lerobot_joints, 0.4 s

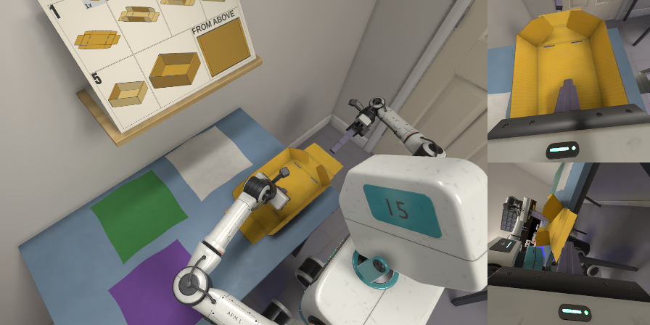R joints 16 74 -17 59 -36 106 -29, 373 -441 4, 9 94 -33, 22 -34 -91, 0. L joints 86 16 -83 99 -85 62 -14, 399 -137 19, -5 -58 -81, -100 9 -1, 0. Torso joints 192. Base. Camera 183 332 969, 36 -41 -84, -73 -69 2
{"right_j1.pos": 15.6, "right_j2.pos": 74.4, "right_j3.pos": -16.6, "right_j4.pos": 59.3, "right_j5.pos": -35.6, "right_j6.pos": 106.1, "right_j7.pos": -29.4, "right_grip.pos": 0, "left_j1.pos": 85.8, "left_j2.pos": 15.6, "left_j3.pos": -82.9, "left_j4.pos": 98.7, "left_j5.pos": -85.2, "left_j6.pos": 61.6, "left_j7.pos": -14.0, "left_grip.pos": 0, "t1.pos": 191.9, "forward.pos": 0.0, "left.pos": 0.0, "turn_left.pos": 0.0}

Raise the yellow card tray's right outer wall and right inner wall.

{"right_j1.pos": 13.7, "right_j2.pos": 74.0, "right_j3.pos": -18.8, "right_j4.pos": 61.8, "right_j5.pos": -34.8, "right_j6.pos": 102.0, "right_j7.pos": -20.5, "right_grip.pos": 0, "left_j1.pos": 85.5, "left_j2.pos": 15.4, "left_j3.pos": -83.5, "left_j4.pos": 98.4, "left_j5.pos": -85.7, "left_j6.pos": 61.6, "left_j7.pos": -14.0, "left_grip.pos": 0, "t1.pos": 191.6, "forward.pos": -0.2, "left.pos": 0.0, "turn_left.pos": 0.0}
